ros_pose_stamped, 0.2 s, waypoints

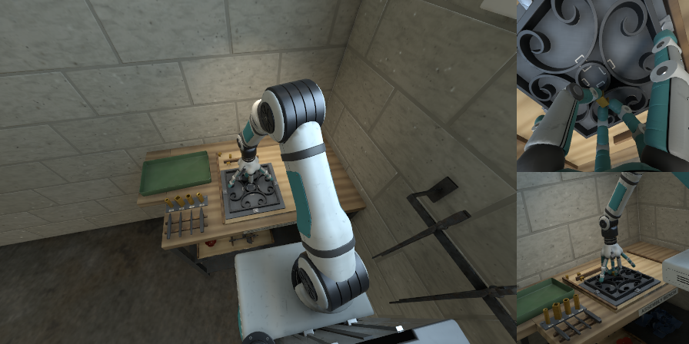R 565 116 74, 0 0 -100, 100 2 0, 18, tips 0 -17 146, 102 -33 138, 10 14 146, -10 14 146, -102 -33 138. Base. Camera 16 174 854, 59 -11 -80, -18 -98 0
pose: {position: {x: 0.5654, y: 0.1155, z: 0.0744}, orientation: {x: -0.700, y: -0.714, z: -0.001, w: 0.001}}
gripper: {position: 0.0183}
thumb: {thumb_x: 0.0000, thumb_y: -0.0166, thumb_z: 0.1460}
index: {index_x: 0.1016, index_y: -0.0327, index_z: 0.1384}
middle: {middle_x: 0.0102, middle_y: 0.0141, middle_z: 0.1459}
ring: {ring_x: -0.0102, ring_y: 0.0140, ring_z: 0.1460}
little: {little_x: -0.1020, little_y: -0.0333, little_z: 0.1381}
base: {forward: 0.0000, left: 0.0000, turn_left: 0.000}

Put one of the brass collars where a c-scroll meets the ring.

pose: {position: {x: 0.5651, y: 0.1157, z: 0.0674}, orientation: {x: -0.701, y: -0.713, z: 0.000, w: 0.001}}
gripper: {position: 0.0035}
thumb: {thumb_x: 0.0000, thumb_y: -0.0140, thumb_z: 0.1448}
index: {index_x: 0.1015, index_y: -0.0326, index_z: 0.1384}
middle: {middle_x: 0.0092, middle_y: 0.0120, middle_z: 0.1449}
ring: {ring_x: -0.0089, ring_y: 0.0120, ring_z: 0.1449}
little: {little_x: -0.1026, little_y: -0.0331, little_z: 0.1374}
